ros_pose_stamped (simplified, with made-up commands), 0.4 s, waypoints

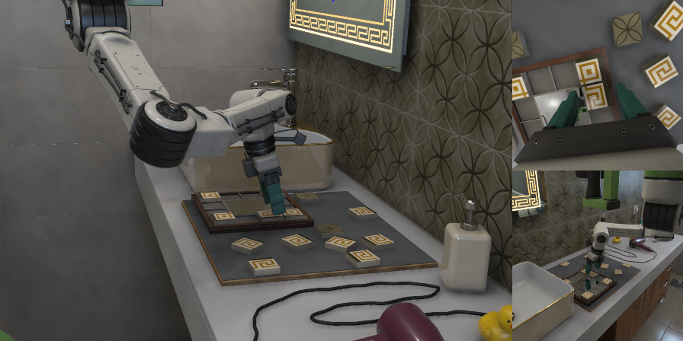R 699 -40 864, 26 1 -97, 6 -100 0, 70. Base. Camera 422 -1474 1349, 16 95 -27, 99 -15 3
pose: {position: {x: 0.6990, y: -0.0404, z: 0.8636}, orientation: {x: -0.991, y: -0.031, z: -0.131, w: 0.003}}
gripper: {position: 0.0697}
base: {forward: 0.0000, left: 0.0000, turn_left: 0.000}

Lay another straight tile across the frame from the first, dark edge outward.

pose: {position: {x: 0.7757, y: -0.1330, z: 0.8802}, orientation: {x: -0.968, y: 0.197, z: -0.150, w: -0.031}}
